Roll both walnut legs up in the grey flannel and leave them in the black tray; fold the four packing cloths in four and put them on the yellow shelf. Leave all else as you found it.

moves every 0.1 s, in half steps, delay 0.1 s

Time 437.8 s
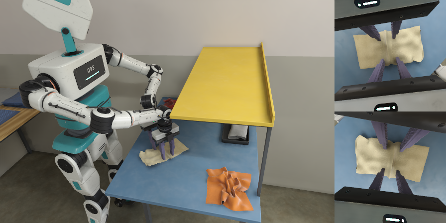C531 R484709484499600502585500553041e431617436 L472708502512597481415500447041e470636590

R497508499501500502500
R497508499501500502495 L501508502500500500495
hold
L501510504
hold
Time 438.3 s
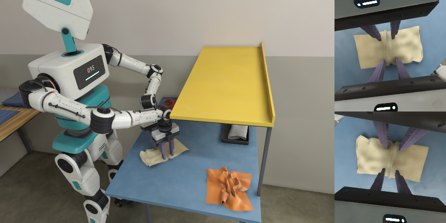C531 R484709483499600502585500553037e431617436 L472708502512597480415500447036e470636590

R500508500501500502495 L501510504501500502495
hold
R497510499
L499508503
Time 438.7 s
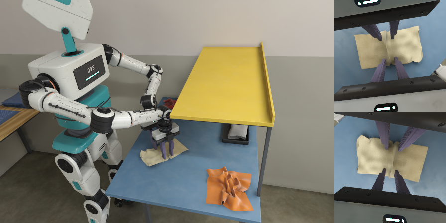C531 R484709484498600503585500553032e431617436 L472708502512597480415499447032e470636590

R499508498500500500495 L499508503502500499495
hold
R499508498500500500497 L501510504
hold
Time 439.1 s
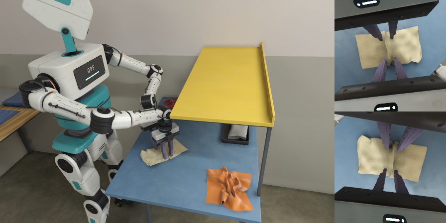C531 R484709484499600503585500553025e431617436 L472708502512597480415500447027e470636590

R499510498501500502497 L499510504501500502494
hold
R497508499
hold
R499510498500500500495 L499510504502500499495
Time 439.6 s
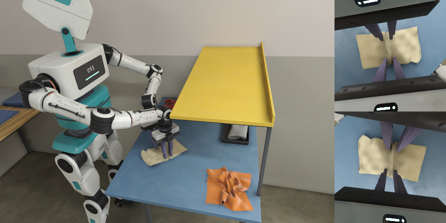C531 R484709484498600503585500553022e431617436 L472708502512597480415500447022e469636590

hold
hold
R499508498 L501512504
R499508498501500502494 L501512504501498502495
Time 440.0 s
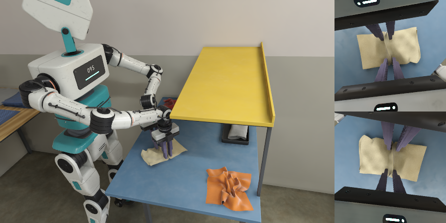C531 R484709484499600503585500553018e431617436 L472708502513597480415500447017e469636590

hold
hold
R499510498498500501500
R499510498498500501494 L501512504503500501493
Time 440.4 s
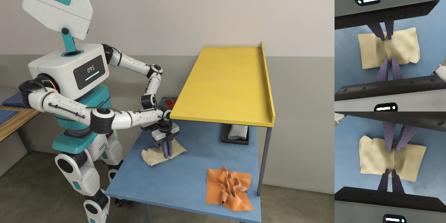C531 R484709484498600503585500553013e431617436 L472708502512597480415499447013e469636590

R499510498500500500494 L501512504503500501493
hold
hold
hold
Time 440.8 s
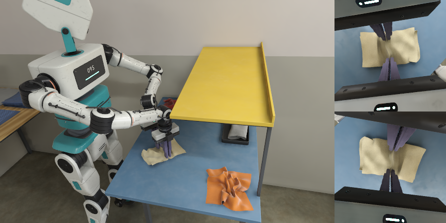C531 R484709484499600503585500553006e431617436 L472708502512597480415499447004e469636590

hold
hold
hold
L499510504
hold
R499508498
L499512504
R499510498
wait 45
R499508498 L499510504
R499506498 L499508504
R499504498
L501506504
R499504498
R499502498 L499504503
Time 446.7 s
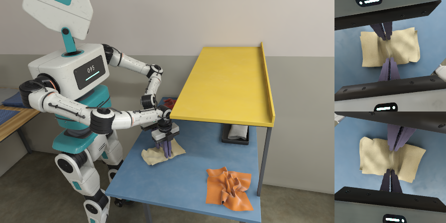C531 R484708484498600503585500553005e431617435 L472708502512597480415499447004e469636590

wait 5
R500500500 L501502502
R500496500 L501498502
R502492499 L501494502500500500495
R502488499500500500495 L499488503
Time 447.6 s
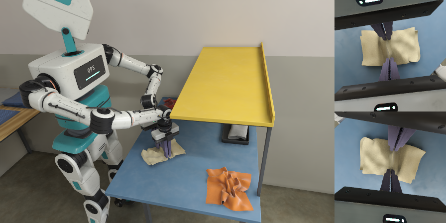C531 R484708484498600503585500553004e431616435 L472708502512597481415499447003e470636590

R500482500 L501480502
R500478500 L500476500
R500474500 L500476500
R500476500 L500478500
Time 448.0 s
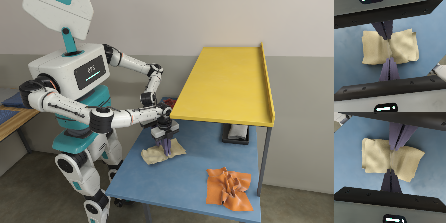C531 R484704483498600503585500553003e431615434 L472704502512597480415499447002e470634591

R500482500 L500482500
R501488502 L500486500
R500492500
R500498500
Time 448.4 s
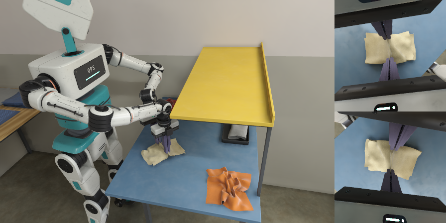C531 R484700483498600503585500553003e431613433 L472700502512597480415499447002e471633591

hold
hold
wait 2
R500496500 L500494500
R500490500 L500490500
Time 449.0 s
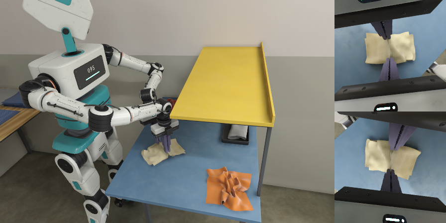C531 R484700483498600503585500553003e431612433 L472700502512597480415499447002e471633590

R500484500 L500484500
R500482500 L500482500
R500480500 L500480500
R500482500 L500482500
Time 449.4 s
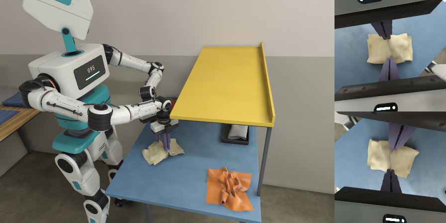C531 R484696483498600503585500553003e431611432 L472696502512597480415499447002e472632590

R500486500 L500486500
R500490500 L500490500
R500494500
hold
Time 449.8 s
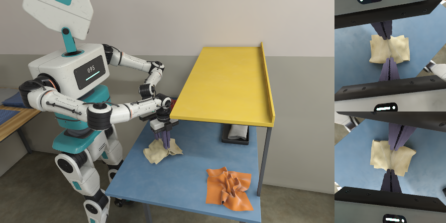C531 R484693483498600503585500553003e431609432 L472693502512597480415499447002e472631590

L500500500
hold
R500500500 L500498500
R500490500 L500490500
R500480500 L501480502502502499500
R500468500500502500500e503474497 L501468502
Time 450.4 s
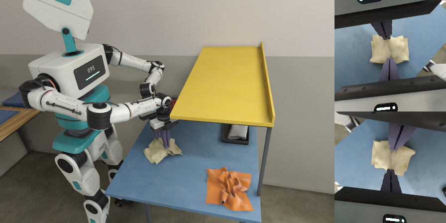C531 R484692483498600503585500553003e431609431 L472692502512597481415500447002e473630590

R498460501500504500500e502472495 L500458500500504500500
R499452498500506500500 L500452500502506499500
R497450497502508499500 L500452500503510497500
R493450492505514496500 L499450496504516494500
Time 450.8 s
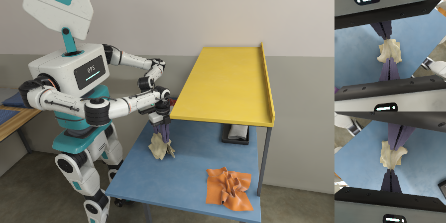C531 R484682483499600503587500550003e431604430 L472682503512597481413501450002e474627589

R489452487506522494500 L500450494506522494500
R485450482507526491500 L500450489507524491500
R481450477508526493500 L504452486507524491500e516464473
R479450476508524493500 L502450482506526492500
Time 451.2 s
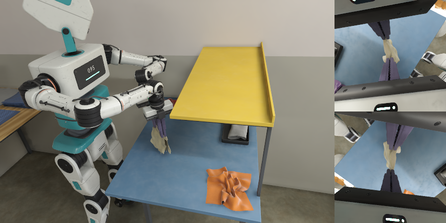C531 R481672480506600508593492535003e427599421 L472672501515597483407508465002e478621585

R480452473508524493500 L502450482506526492500
R483450474507524491500e463470456 L503450480505524490500
R485448476505524490500e465468461 L505448479504524488500
R487448475504524488500 L505446479504524486500
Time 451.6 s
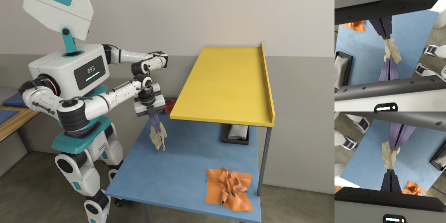C531 R477661475515598512597484517003e420594410 L473661497519597484403516484002e480613579

R488448472504524486500 L505446477504524486500
R488448470504524486500 L505448473504524486500
R488446472502522489500 L507446470502522487500e505452473
R489450474502520489500 L507450472502520487500e504438482
